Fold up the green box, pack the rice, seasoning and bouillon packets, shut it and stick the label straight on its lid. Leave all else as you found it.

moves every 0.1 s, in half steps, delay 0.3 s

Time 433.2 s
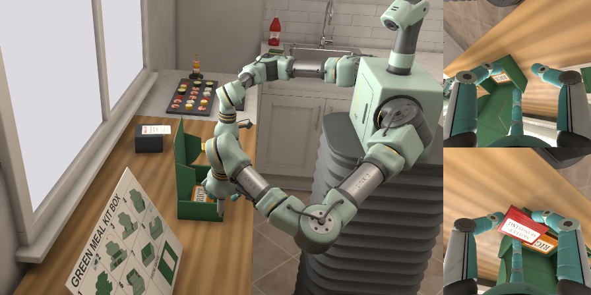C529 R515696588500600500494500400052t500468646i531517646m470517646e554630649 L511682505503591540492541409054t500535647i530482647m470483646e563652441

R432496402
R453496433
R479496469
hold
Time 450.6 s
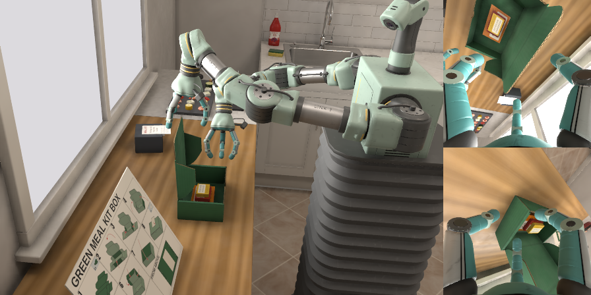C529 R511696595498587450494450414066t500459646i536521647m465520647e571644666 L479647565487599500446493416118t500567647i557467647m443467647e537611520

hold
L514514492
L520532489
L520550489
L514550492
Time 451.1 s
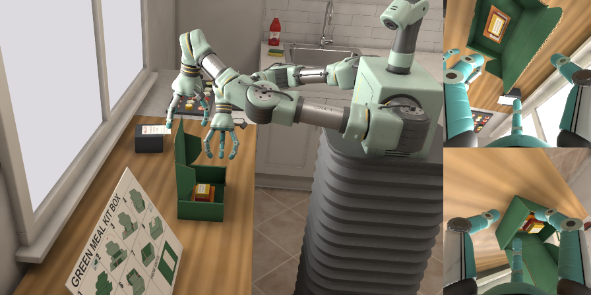C529 R511696595498587450494450414066t500459646i536521647m465520647e570644666 L479647565487599500446493416118t500567647i557467647m443467647e537611519

L507534495
L513516498
L543502497
L581500496
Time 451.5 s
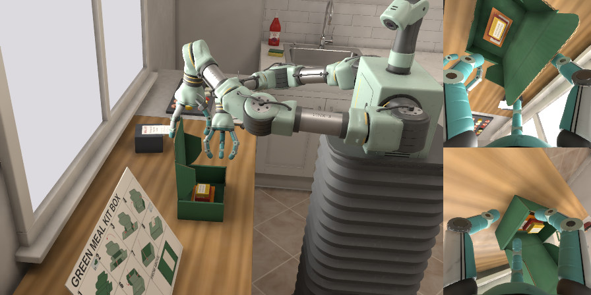C529 R511696595498587450494450414066t500459646i536521647m465520647e570644666 L481655564486599500446493416118t500567647i557467647m443467647e535617514

L609504492
R500498496 L617512490
R492504493 L616522491
R482510492 L612532494t500499499
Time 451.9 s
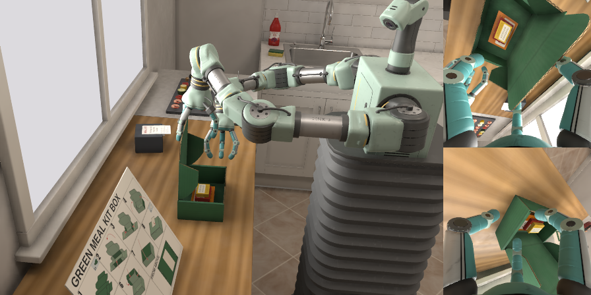C529 R511696595498587450494450414066t500459646i536521647m465520647e570644666 L489656564486599500446493416118t500567647i557467647m442467647e535620509

R474516489 L609546496e503532467
R472516488 L598554495e503538474
R482510492 L568542495
R491504495 L535520495
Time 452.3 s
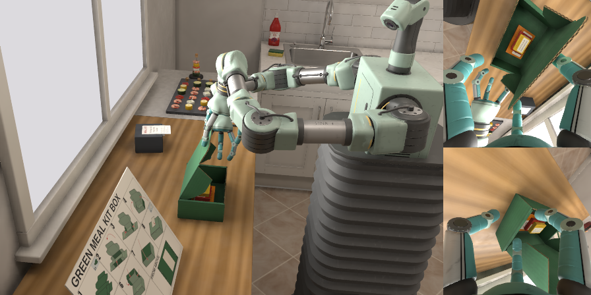C529 R509697595498587450494450414066t500459646i536521647m465520647e569645664 L509661563485599501446493416118t500567646i557467647m442467646e534621498

hold
Lt500499501
hold
hold
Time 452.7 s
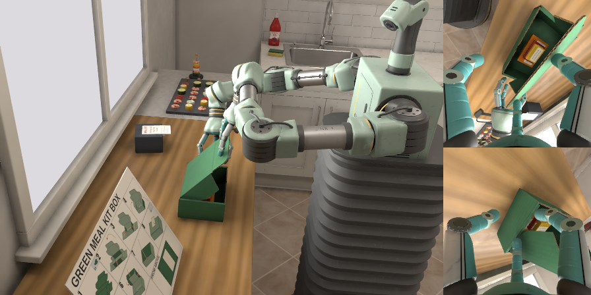C529 R506699593498587450494450414066t500459646i536521647m465520647e567646661 L519667562486599501446493416118t500567646i557467647m441467646e534626494

hold
L500498500m501500500
hold
L500496500
Lm501500500
hold
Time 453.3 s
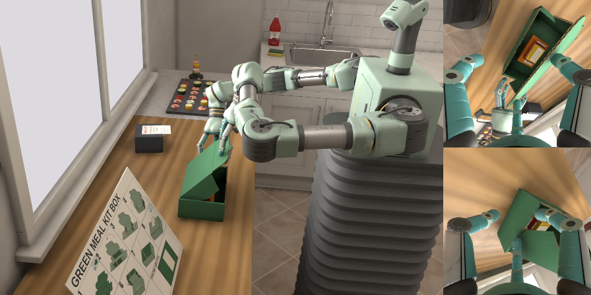C529 R506699594498587450494450414066t500459646i536521647m465520647e567646661 L519667562487599500446493416118t500567647i557467647m442467646e534625494

hold
R504502489
R504506481 L506502497m501499501
R504516481 L527526497
R502522489 L550554494
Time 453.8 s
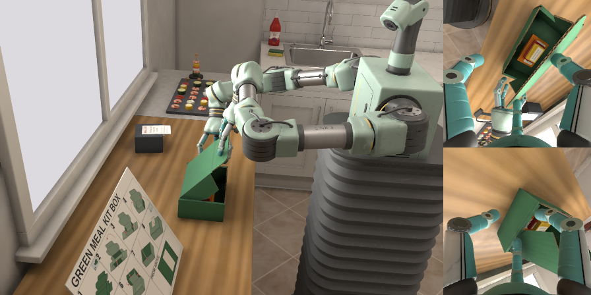C529 R506699594498587450494450414066t500459646i536521647m465520647e567646661 L519667562487599500446493416118t500567647i557467647m442467646e534625494

R502528497 L564576493m502499500e511568490
R504530500 L562584492e515578495
R505530499i499498500m498498501 L554592495
R505528496503500499500 L544596496
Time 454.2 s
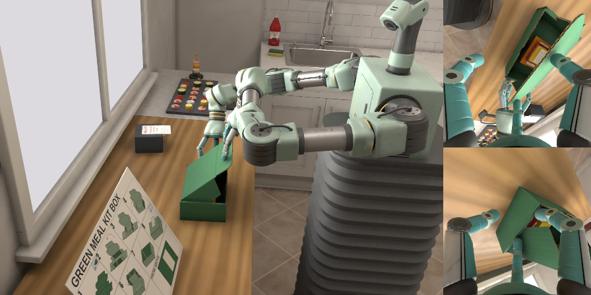C529 R505702591497586450494450414066t500459646i536521647m466521646e566648660 L524673562486599501446493416118t500567647i557467647m441467647e535628493

Ri499495500 L537606496m505499501
Ri499494501m498495501 L524600495e533594499
Ri498493501m498494501 L516586496499500495500m505500501
Ri497492501 L509572496500500488500t500500499
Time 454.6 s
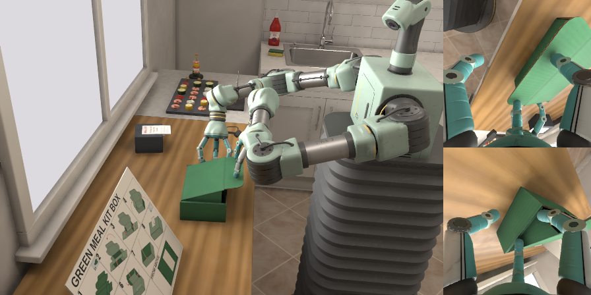C529 R506702592496585448494448415069t500459646i536525646m466525646e567649659 L533689561486599501446493416119t500567647i557467647m441466646e537641492

Ri497491501m497493502 L504560498499500481500
Rm496493502 L500556496500500477500t500499500m505501500
Ri497491501m496492502 L497554498499500474500m500501500
Ri497491501 L495550497500500472500t500499501m497501499
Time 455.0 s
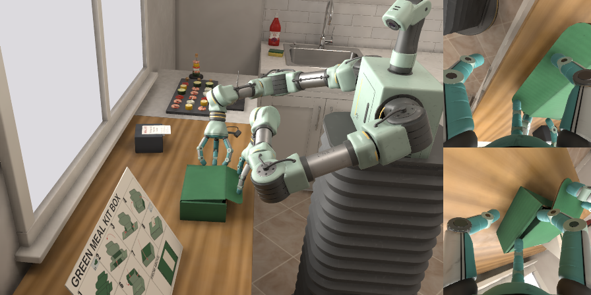C529 R505702592496585447495447415068t500459646i537524646m466524646e567649659 L536703561489599501446495416118t500568646i557467647m443465647e542655492

R505528496i497491501m496492501 L494534499500500479500t500500501
Ri497491501m495492501 L495516497
Ri496490501 Lt500501500m498500500
Lt500501500
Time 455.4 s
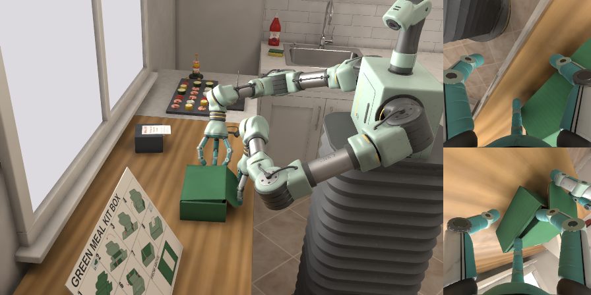C529 R505702592496585447495447415067t500459646i537522646m466522646e567649659 L537712561504600499446501416116t500565647i557467647m444467647e546661493

Rm495492502 L495498497
Rm495492502 L495496497
Rm494492501 L492488498m498501500e498498503
Ri496490500m494492501 L488476500500498500500
L479456500
L471442502t500502499
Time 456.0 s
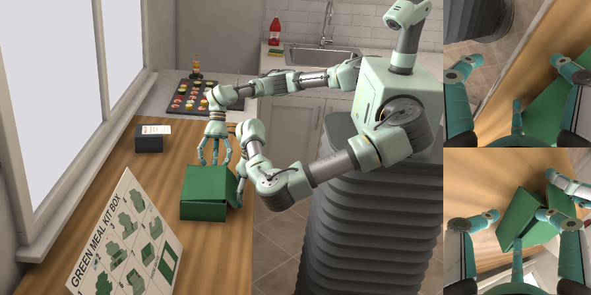C529 R506702592497585447495447416066t500459646i536521647m466521647e567649659 L537713561507600499446503416117t500566647i557467647m443466647e546663493

Ri496489500m493492501 L465432500500500507500
L461434500500500512500t500502499
L454440499501500519500m497501500
L447448499501500519500e486468504
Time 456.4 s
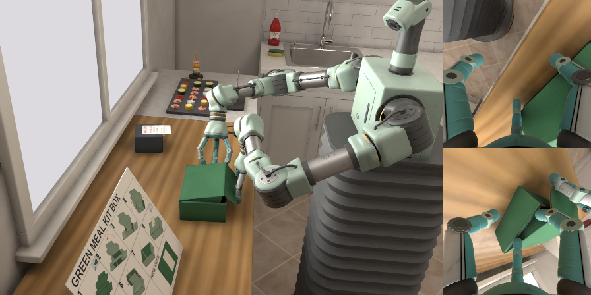C529 R506702591496585447495447416066t500459646i536521647m465521647e567649659 L535708561507600500447503415117t500566647i557467647m443466647e544659493

L441458498500500521500m496501499e492478507
L436464499501500519500e494484510
Ri497489499m492492500 L431474499500500516500e496490511
L433482500499500513500e497496517
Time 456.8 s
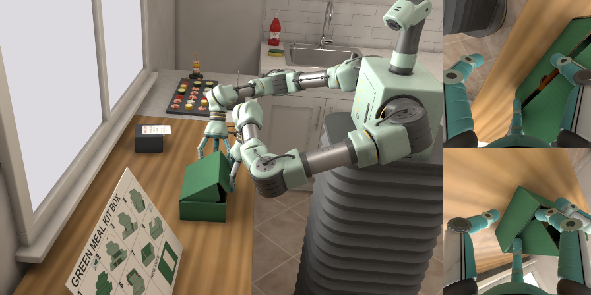C529 R506702591496585447495447416066t500459646i536521647m465521647e567649659 L528698562498600500447499415117t500567646i557467647m443466647e541651493

L452490500
L479494500
Ri497489500 L529494498t500500501
Rm492492501 L569490496
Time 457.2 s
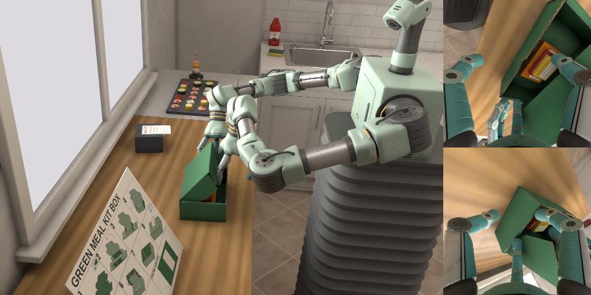C529 R506702591497585447495447416066t500459646i535521647m465521646e567649659 L517693562488599501447494416118t500568646i557467647m442467647e540649495

L595476495t500499501
Ri497488500m492492502 L597458496500498500500t500499500m498499500
L576434496m499499500e481432493
L552418498m501499500
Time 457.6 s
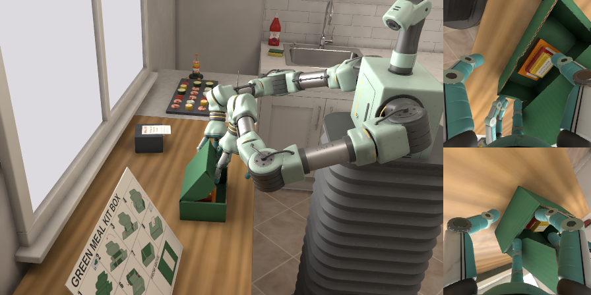C529 R506702591497585447495447416066t500459646i536521646m465520646e567649659 L519692562486599500447493416119t500568647i557467647m441467646e539648494

L527434497m502500500
Rm491492501
Lm502500501
Rm491493501
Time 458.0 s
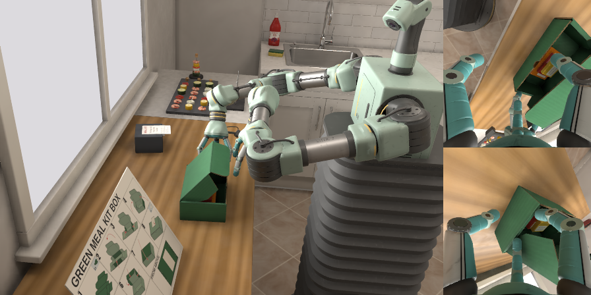C529 R506702591496585447495447416066t500459646i536521647m465520646e567649659 L532683561485599500448493415119t500567647i557467647m439467646e536637492

L498498499m501500500
Ri496488499m490493501 L494494499t500496500i497502500m503502500
L463476499t500489500i491505500m509505500
L427456502t500493500i491505501m508504501
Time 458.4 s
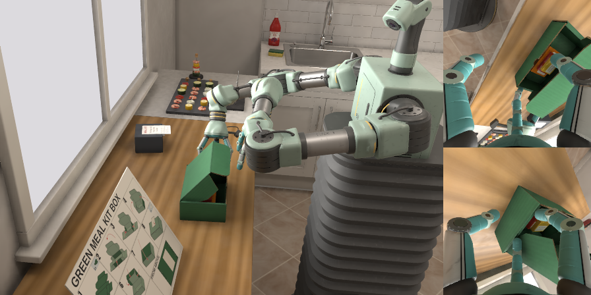C529 R506702591496585447495447416066t500459646i536521647m465520647e567649659 L534678561486599500448493415118t500567647i557467647m442466647e535633493

L397448502t500501500i499501500m502501500e497482510
L383454501502500501500t500502500i498502500m503502500e498492520
L379470501500500507500t500500499e500510528
L382486500501500514500t500496500
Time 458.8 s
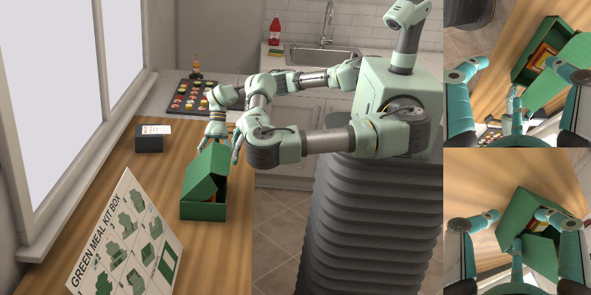C529 R506702591496585447495447416065t500459646i535521646m465520646e567649659 L527674562486599500448493415101t500559647i550471647m449470647e535630493

Rm490494501 L418514501501500514500t500498500i498501500m502501500
L457540498t500488500i485508499m515508499
L497556498t500497500i499500500m501500500
Rm489494501 L513560498t500493500i493504500m507504500
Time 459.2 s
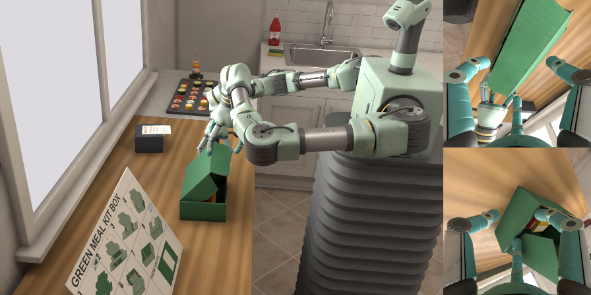C529 R506702591496585447495447416066t500459646i536521646m465520646e567649659 L506669563482598501448491415099t500559647i549472647m451472647e535630497

L505558499t500504500i507496500m493496500
L489558498i506496500
L470554499i507496500e517554519
Rm490494502 L463552499i504498500
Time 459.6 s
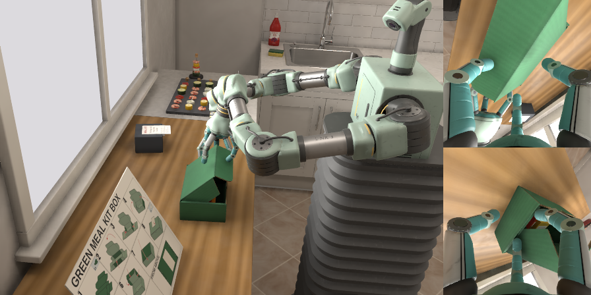C529 R506702591496585447495447416066t500459646i535521646m465520646e567649659 L505678563480598501448490415085t500552647i544475647m457475647e536638498

Ri497489500 L475554499i500500499
L494558499i497502500
Rm489494502 L505550499i494504500
L508536498i492504501
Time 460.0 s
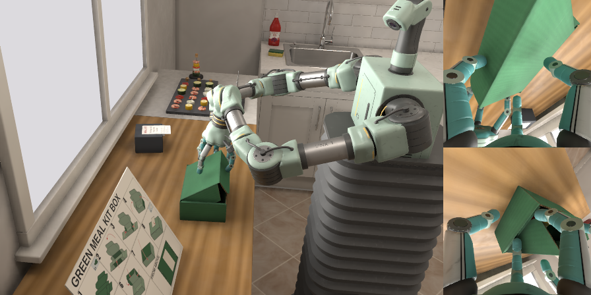C529 R506702591496585447495447415066t500459646i535520646m465520646e567649659 L501687563480598501448490415101t500556647i555468646m452472647e539646500

L506518497500500500500i491505501
Rm489495501 L508510498499500497500i490505501
Ri497488499 L511504497499500495500i490505501
L511504497500500493500i490505500
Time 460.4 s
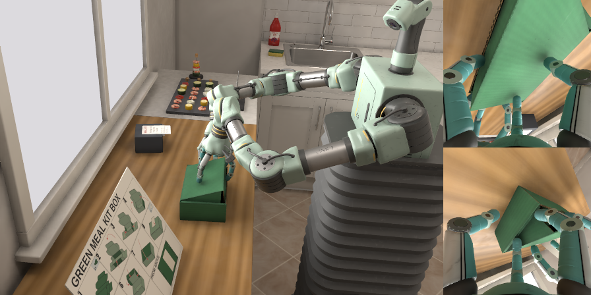C529 R506702591496585447495447416065t500459646i535521647m465520647e567649659 L501695563480598501448490415101t500556647i555469646m452472647e541653500

Rm489495501 L508504498i493504500m504500500
Lt500493500i489506500m512504500
Ri497488500m491494501 Lt500487500i483510500m520508499
Lt500486499i482511499m521509498
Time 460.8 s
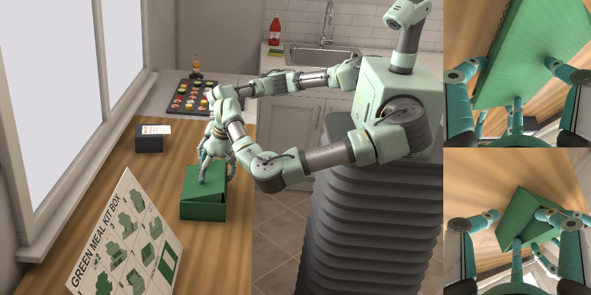C529 R506702591496585447495447416067t500459646i536521646m463521647e567649659 L503696563482598501448491415100t500557647i550471646m448473646e542653500

Rm493494501 Li484509499m517507499
Rm494494501 Lt500495500i490506499m510502500
Rm495494501 Lt500498500i492504499m506500500
Lt500501500i495503499m503498500
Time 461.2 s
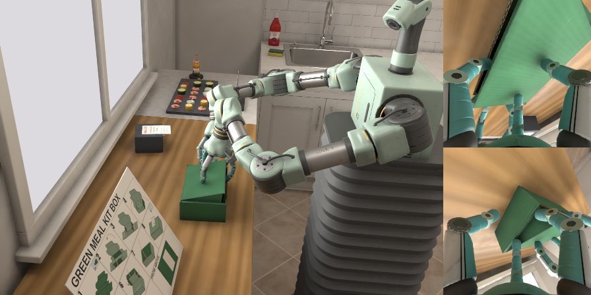C529 R506702591496585447494447416068t500459646i536521646m461521647e567649659 L503696563482598501448491415084t500549646i546474647m457479646e541653500

Rm496493501 Lt500503500i497502499m501497500
Li498501500m499496501
Rm497493500 Lt500504501i498501500m498496501
Lt500504500m498495501
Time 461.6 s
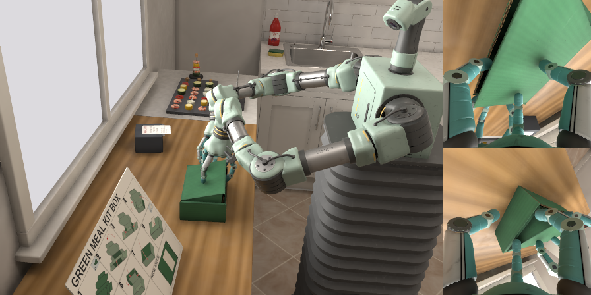C529 R506702591496585447494447416068t500459646i536521647m461521647e567649659 L503696563482598501448491415083t500548646i546473647m458479646e542653500

Rm498493500 Lt500503500i497502500m498495501
Rt500506500i493492500m505495500 L503506499500500493500i498502500m497495501
Rt500512500i489493500m511494500 L509510501497500485500t500505500i501500500m493493501
R503522502507500500500t500512500i496497500m511494500 L512516500498500476500t500510500i506497500m488490501
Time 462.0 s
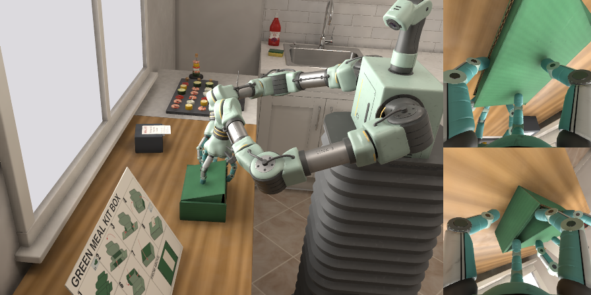C529 R506702591497585447494447416068t500459646i536521647m462521647e567649659 L503696563482598501448492415088t500552647i549471647m458479646e542653499

R502500501503500499500t500511500i499499500m511494500 L511522502498502468500t500512500i508495500m487489501
R508478507500500500500t500505500i499498499m511493499 L506524501498502468500t500508500m487488501
R524460523503500499500t500504500i499499499m511492499 L504522500497502473500m489488500
R538444543504498500500i499501499m511491499 L504514500497502482500m492489499
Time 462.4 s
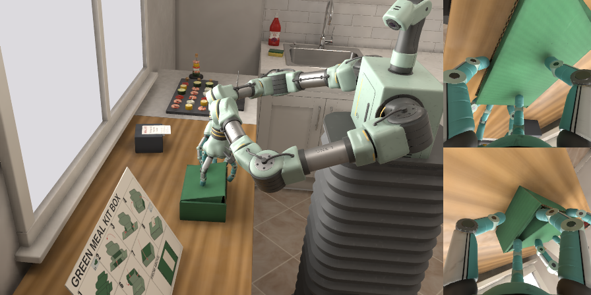C529 R505702592497585447494447415061t500471646i537523647m463523647e567649659 L504697562490600501448496415099t500560647i552470647m451478646e541652500

R551438555507496500500t500505499i493497499m505496498 Lm493491499
R545446554510494503500t500501500i499499500m501499500 L509510501
R519460546516488512500t500499500i492495500m503498500
R494474538524482523500i491494501 L505494499500498496500m498495500
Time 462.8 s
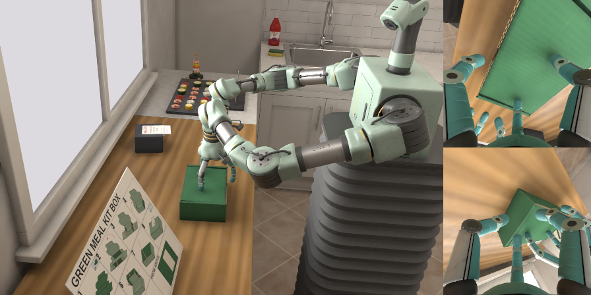C529 R509696596497585448495448415047t500476646i536521646m476514647e569646664 L504699562503600501447502415115t500566646i557467647m443468646e541651503

R478480534528478528500i490494500 L504456493500496496500m500496501
R475480532528478531500t500501500i495497500 L502426476504490498500m501498501
R477480531530478532500t500511496i489494495m513493494 L501420447511480504500m504504501e489468428
R480478530529476533500t500500501i496498500m500500501 L505440420518468508500m504505500e502494394
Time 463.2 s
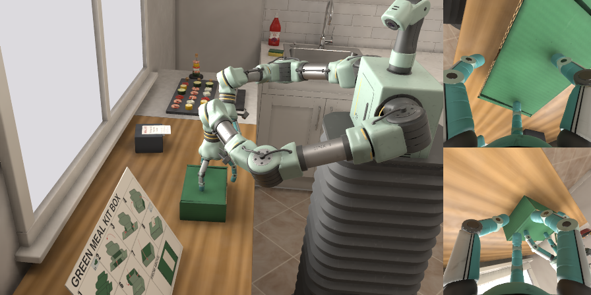C529 R512689605493590457505457410038t500476646i528516647m478512646e574640671 L505699563504600500447502415121t500567646i557467647m438462646e541651504

R480480530529476533500t500505498i492495497m507496497 L505458404522462510500m503505500e516512377
R477480531528478531500t500494502i501501502m494504503 L505464401523460511500e524514380
R476486533528478531500 L501466403523460511500m501501500e533514385
R477490535530478532500 L500466405523460511500e539514390
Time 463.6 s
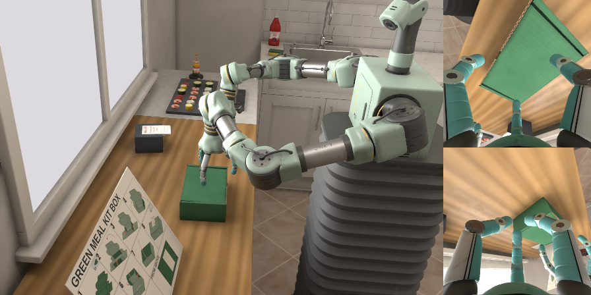C529 R507687611481594471525476406025t500480645i520511645m484509645e574637672 L505688554501600508459507409117t500566646i557467647m442465647e539646493

R477494535529478533500 L500464405523460511500e544512393
R478494534529478533500 L502468418520466509500e542512413
R478494534527478532500 L503480446513478505500e527506446
R478494534528478531500 L502490476e511504481
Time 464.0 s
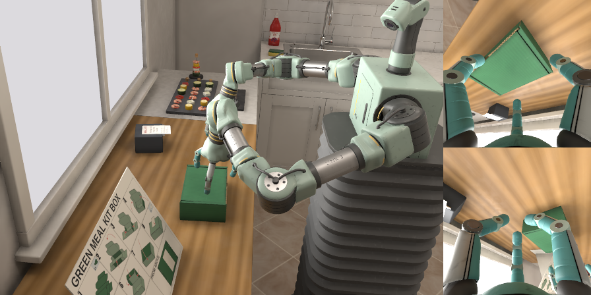C529 R502684618467593484540499408031t500476646i520512646m480512647e575636673 L504682538491597521481519404116t500566647i557467647m443467646e544648471

R477494535528478531500
R479498536530476532500
R479500536529476533500
R479502536529478533500
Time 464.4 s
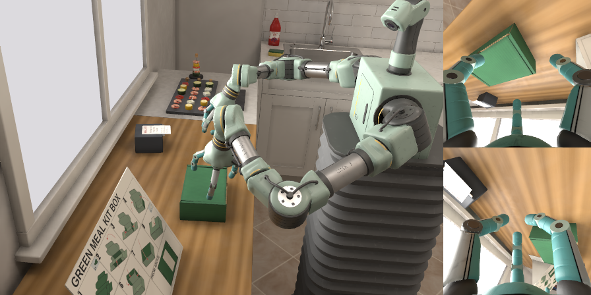C529 R498684624451587495550523416032t500476646i520512646m480512647e578638675 L504679529484595527492526404116t500566647i557467647m443467646e549649459

R478504534527478532500
R478504534527478532500
R478506534527478532500
R479506536529478533500
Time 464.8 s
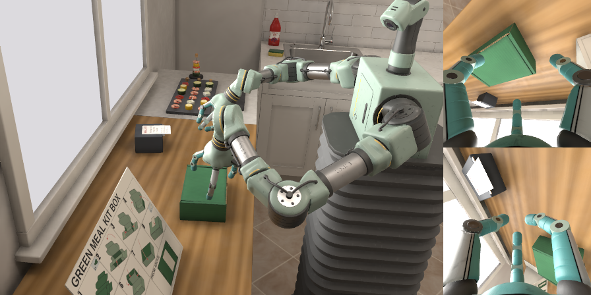C529 R493684631436576501554547430032t500476646i520512646m480512647e582641678 L503679529485595526492526404116t500566647i557467647m443467646e549649459

R479508536530478532500
R477508535530476532500
R476510537528478531500
R476512537527478532500
